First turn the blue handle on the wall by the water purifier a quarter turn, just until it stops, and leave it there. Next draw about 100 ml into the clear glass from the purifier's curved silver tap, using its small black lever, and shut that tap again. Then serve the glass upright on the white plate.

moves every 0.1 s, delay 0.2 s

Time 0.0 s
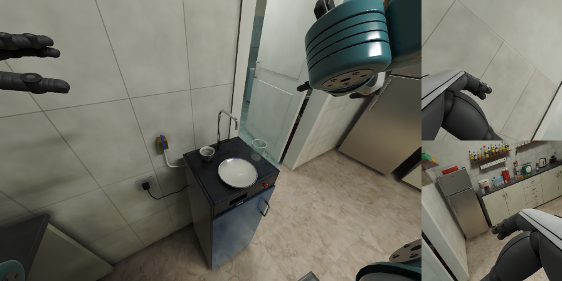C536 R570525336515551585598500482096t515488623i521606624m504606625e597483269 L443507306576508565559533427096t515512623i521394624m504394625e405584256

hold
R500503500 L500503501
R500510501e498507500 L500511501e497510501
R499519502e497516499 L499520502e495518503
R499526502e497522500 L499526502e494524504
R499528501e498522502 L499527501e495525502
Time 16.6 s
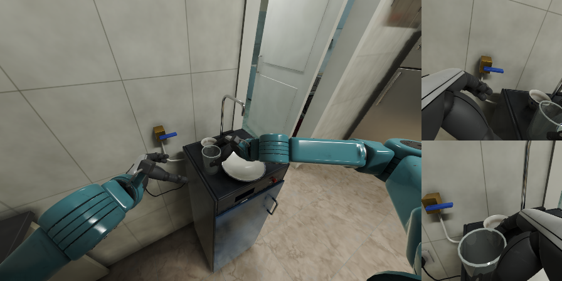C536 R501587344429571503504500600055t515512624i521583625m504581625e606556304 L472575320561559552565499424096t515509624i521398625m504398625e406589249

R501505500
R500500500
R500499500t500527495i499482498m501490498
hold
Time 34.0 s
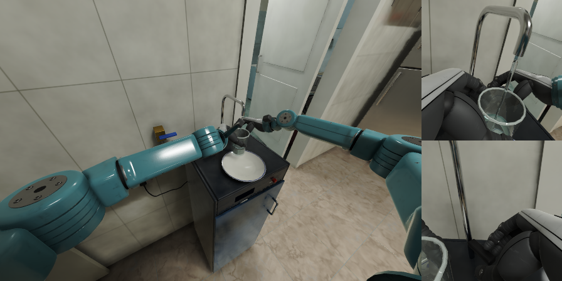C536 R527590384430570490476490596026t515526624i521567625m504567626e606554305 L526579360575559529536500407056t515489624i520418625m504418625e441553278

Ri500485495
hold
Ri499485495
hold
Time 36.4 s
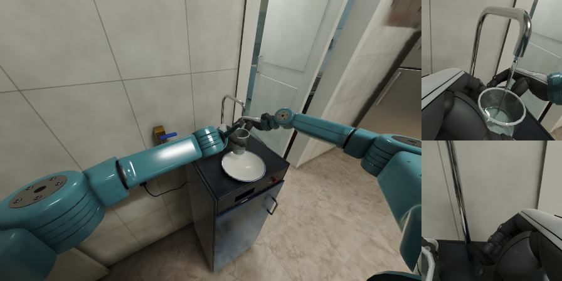C536 R526591387430571487473491596022t515525624i520557622m504568625e603555307 L526579360575559529536500407056t515489624i520418625m504418625e441553278

R496501527500494500500t497511499i501511504
R494502527501493500500t496519498i501511503
R492502522501494500500t497524498i501508502
R491502514t497528497
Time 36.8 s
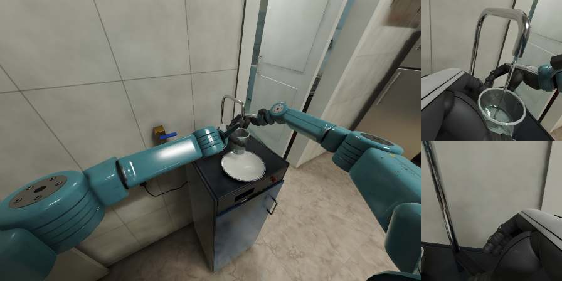C536 R525591396432571481465492593042t517508625i521562624m504568625e592558315 L526579360575559529536501407056t515489624i520418625m504418625e441553279

R493503507501499500500t498531496i500502500
Rt500533495
Rt501533494
Rt502530493
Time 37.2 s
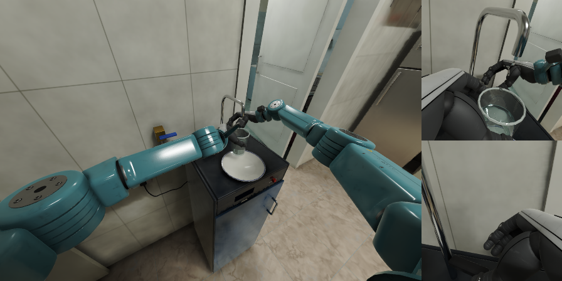C536 R524591400433571477461492592038t513515625i521567625m504568625e581558320 L526579360575559529536501407056t515489624i520418625m504418625e441553279

R494502503t502526493
Rt503525493
Rt503525493
R496501501t503519495i500506500m500506500 L499500500
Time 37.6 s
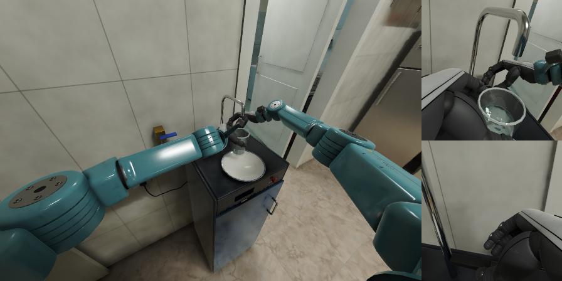C536 R524591400433571477461492592029t513524624i521568625m504568625e581558320 L526579360575559529536501407056t515489624i520418625m504418625e441553279

R500500496t504515496i500509500m500509500 L501500496
R506494497t504512496 L502501490
R513485504t504507497 L504500484
R519476510t503503498 L505500480
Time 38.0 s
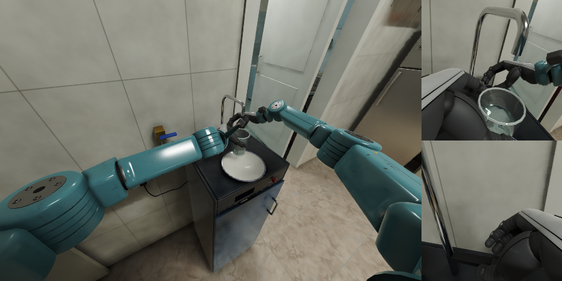C536 R525591398433571478461492592030t514530623i521574625m504574626e584558318 L527579359575559529536500407056t515489624i520418625m504418625e441553278

R523474510t501495501 L507501478e494502499
R525476507t499485503 L506507481
R528478504t498484503 L505512486
R529480501 L503514491i500518498m499509499
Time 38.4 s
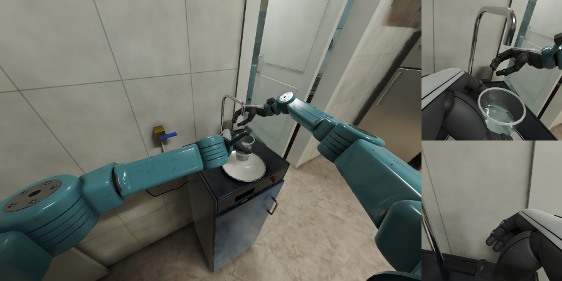C536 R534582401433571478461491592030t517531622i521577625m504577626e584554319 L529579350575559529536501407056t515489624i520418625m504418625e438555278

R529482499t499494501 L502512494
R525484497 L500508497
R520487497
R513492499 L500500500
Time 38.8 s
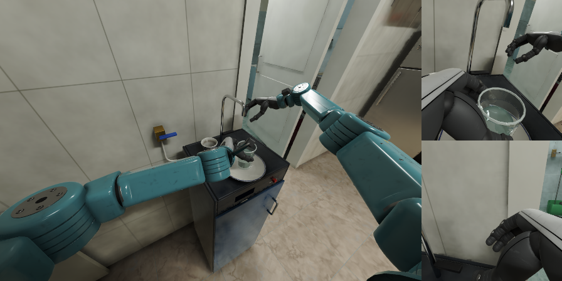C536 R546574401433571478461491592044t515518624i521577625m504577626e583548320 L530585347575559529536500407056t515488624i521418625m503418626e438559277

R506497500 L500500500
R501500500
hold
hold
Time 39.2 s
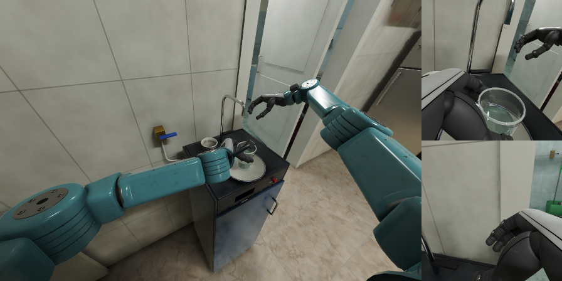C536 R550571401433571478461491592045t515517625i521577625m504577626e583545320 L530585347575559529536500407056t515488624i521418625m503418626e438560277

L500500500
L500502500
L500503499
L499504499
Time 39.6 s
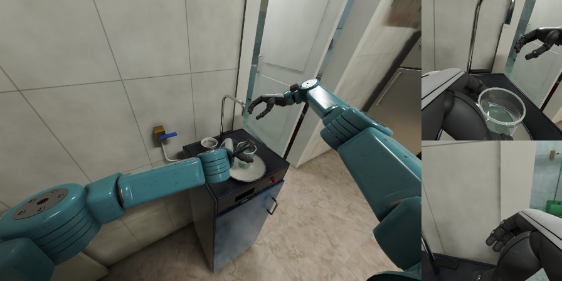C536 R550571401433571478461491592045t515517625i521577625m504577626e583545320 L530586347575559529536500407056t515488624i521418625m503418626e438560277

L499504500
L500504500
L500499500
hold
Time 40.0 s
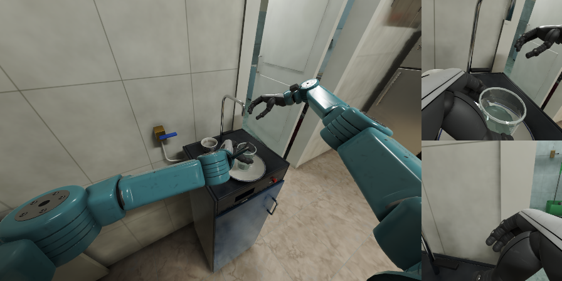C536 R550571401433571478461491592045t515517625i521577625m504577626e583545320 L530587347576559529536501407056t516488624i521418625m503418626e438561277

hold
hold
Lt501473495i500519497m501509498
hold
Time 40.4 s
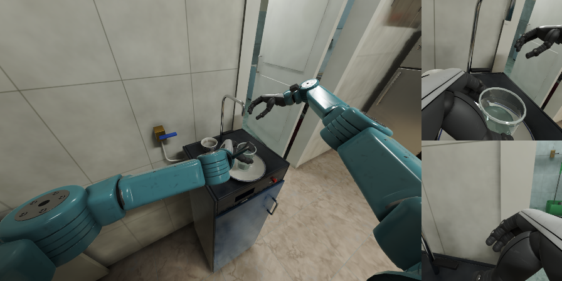C536 R550571401433571478461491592045t515517625i521577625m504577626e583545320 L530587347575559529536501407056t515488624i521418625m503418626e438561277

L500500500t500485498i500511499m501505499
Lt500498500i500501500m500501500
Lt500501500i500499500m499499500
Lt500501500i500498500m499498500
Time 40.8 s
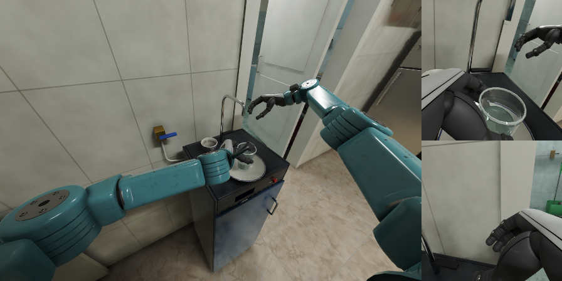C536 R550571401433571478461491592045t515517625i521577625m504577626e583545320 L530587347575559529536500407056t515489624i521418625m504418625e438561277

Lt500501500i500498500m500497500
Lt500502500i500497500m500497500
Lt500508500i500492500m500493500
Lt500510500i500489500m500490500
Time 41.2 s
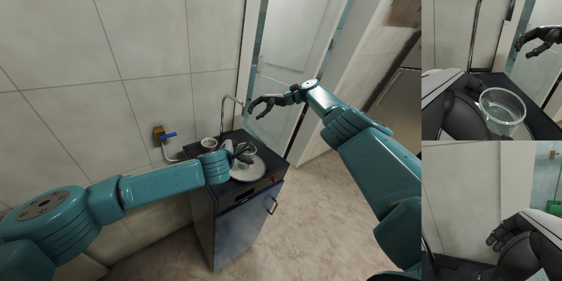C536 R550571401433571478461491592045t515517625i521577625m504577626e583545320 L530587347575559529536500407061t515491624i521415625m503415625e438561277

Li500492500m501492500
Lt500504500i500497500
hold
hold
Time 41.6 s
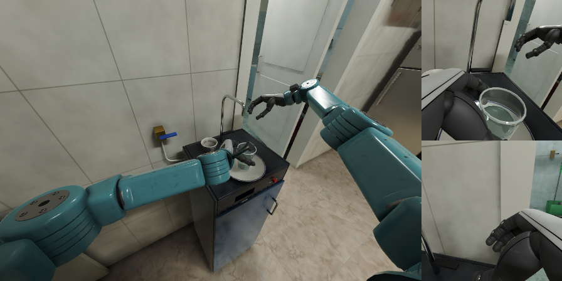C536 R550571401433571478461491592045t515517625i521577625m504577626e583545320 L530587347575559529536500407080t515501624i521405626m504406626e438561277

L498499500
L495496498
L490492496
L486488494
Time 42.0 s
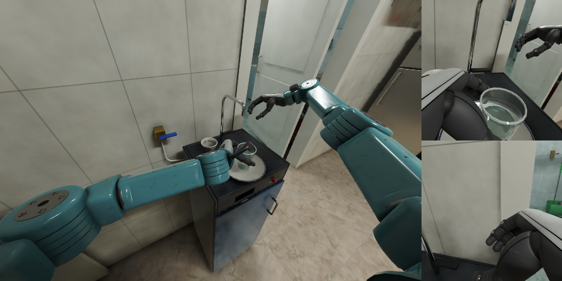C536 R550571401433571478461491592045t515517625i521577625m504577626e583545320 L530586347575559529536500407081t515501624i521405626m504406625e438561276

L481485493
L477482491e474489497
L476481491e473487496
L478483491e476488496
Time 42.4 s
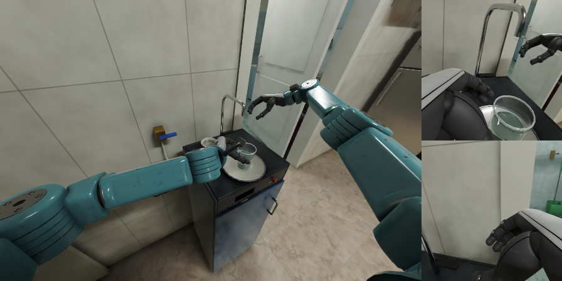C536 R550571401433571478461491592045t515517625i521577625m504577626e583545320 L523581344575559529536500407081t515501624i521405626m504406625e431559276

L481486492
L485489494
L491491497
L496496499
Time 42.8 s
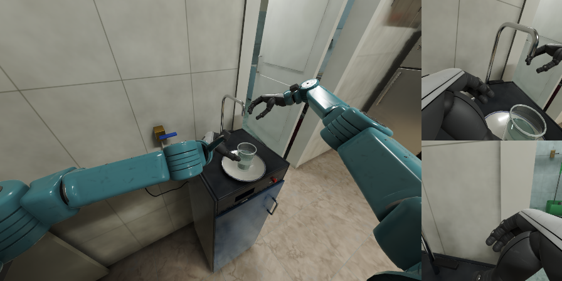C536 R550571401433571478461491592045t515517625i521577625m504577626e583545320 L514574340575559529536501407081t515501624i521405626m504406625e421555274

hold
hold
hold
hold
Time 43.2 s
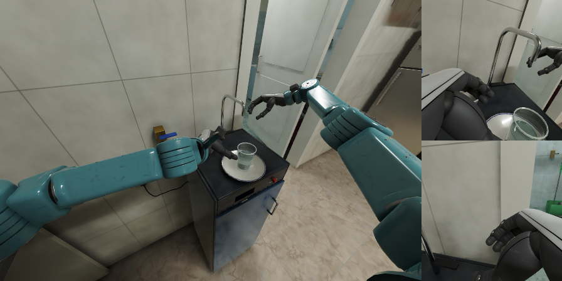C536 R550571401433571478461491592045t515517625i521577625m504577626e583545320 L512572340575559529536500407081t515501624i521405626m504406625e419553274

hold
hold
hold
hold
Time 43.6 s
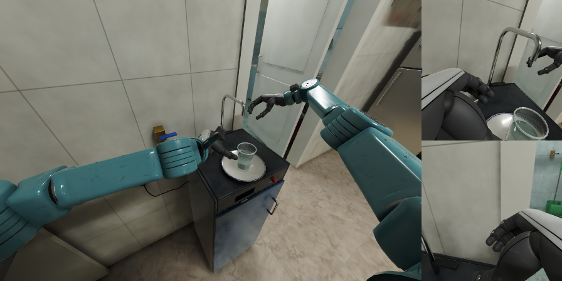C536 R550571401433571478461491592045t515517625i521577625m504577626e583545320 L512573340575559529536500407081t515501624i521405626m504406625e419553274

hold
hold
hold
hold
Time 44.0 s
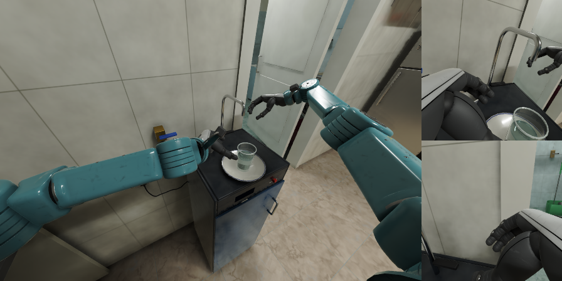C536 R550571401433571478461491592045t515517625i521577625m504577626e583545320 L512573340575559529536500407081t515501624i521405626m504406625e419553274

hold
hold
hold
hold
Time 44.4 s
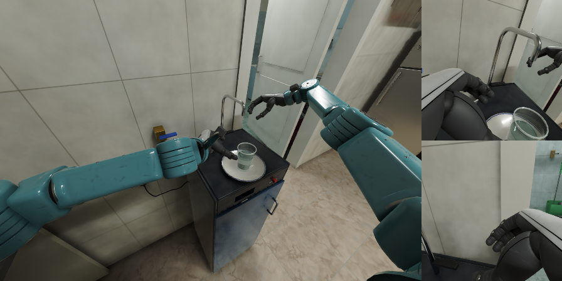C536 R550571401433571478461491592045t515517625i521577625m504577626e583545320 L512573340575559529536500407081t515501624i521405626m504406625e419553274

done
